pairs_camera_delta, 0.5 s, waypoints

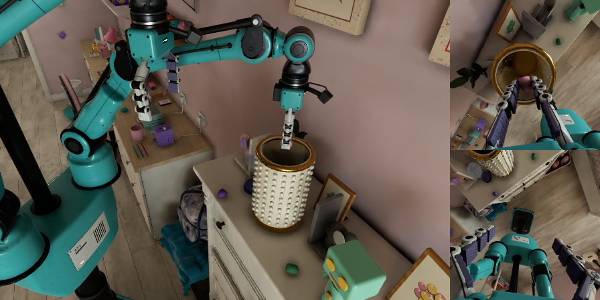R -133 -94 643, 0 81 59, -30 56 -77, 116. L 170 -32 840, 1 81 59, -26 57 -78, 27. Camera 779, 0 -81 -59

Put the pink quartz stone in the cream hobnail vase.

R: position x=+0 y=+0 z=+0 rotation rx=+0.0 ry=+0.0 rz=-0.1 | L: position x=+3 y=+69 z=+52 rotation rx=+0.0 ry=-0.3 rz=+0.5 grip=-26
